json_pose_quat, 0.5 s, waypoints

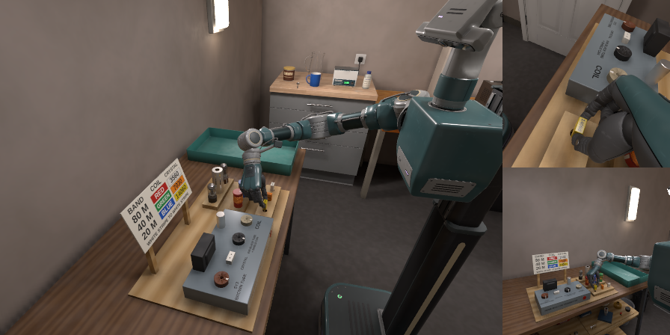R 499 6 65, -34 2 -94, 8 100 -1, 9, tips 15 29 124, 15 61 125, 6 45 65, -10 42 57, -21 41 52. Base. Camera 397 721 668, 17 -83 -54, -98 -20 0
{"arm": {"position": [0.499, 0.006, 0.065], "rotation": [0.175, -0.038, -0.984, -0.004], "gripper": 0.009, "thumb": [0.015, 0.029, 0.124], "index": [0.015, 0.061, 0.125], "middle": [0.006, 0.045, 0.065], "ring": [-0.010, 0.042, 0.057], "little": [-0.021, 0.041, 0.052]}, "base": [0.000, 0.000, 0.000]}

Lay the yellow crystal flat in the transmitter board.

{"arm": {"position": [0.498, 0.006, 0.054], "gripper": 0.000, "thumb": [0.016, 0.036, 0.123], "index": [0.016, 0.055, 0.123], "middle": [0.006, 0.045, 0.064], "ring": [-0.011, 0.042, 0.057]}}
